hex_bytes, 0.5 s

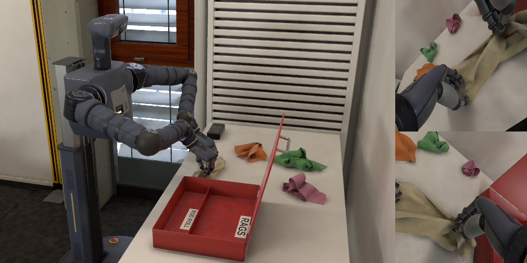R 44 893 1749, 3 100 3, 96 -2 -28, 0, tips 17 33 123, 21 47 125, 4 43 124, -12 49 119, -28 49 109. L 40 931 1929, 3 100 -2, -92 4 38, 34, tips 15 -22 124, 21 -71 125, 4 -71 125, -13 -71 121, -28 -74 109. Base. Camera 1747, 0 38 93, 100 0 0

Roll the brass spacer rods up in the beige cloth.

800800800800800800FFF8008008008008008008008008008008008008008008007FA800805800800800CB48017C88017FF86180080185780080086D800803871800800800800
